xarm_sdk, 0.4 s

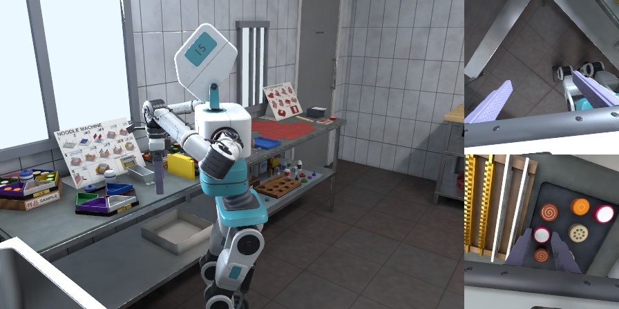R 312 -653 889, 0 0 -100, 75 -66 0, 42. L 300 320 1106, 0 0 -100, 0 -100 0, 128. Base. Camera 250 1572 1626, -15 -93 -32, -99 16 0
right.set_servo_cartesian([312.1, -653.3, 889.0, -179.9, 0.0, 48.6])
right.set_gripper_position(278)
left.set_servo_cartesian([300.3, 319.7, 1106.0, -180.0, 0.0, 0.0])
left.set_gripper_position(850)
base.move(0.0, 0.0, 0.0)

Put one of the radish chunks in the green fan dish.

right.set_servo_cartesian([312.1, -653.3, 889.0, -179.9, 0.1, 48.6])
right.set_gripper_position(231)
base.move(-0.1, 0.0, 0.0)
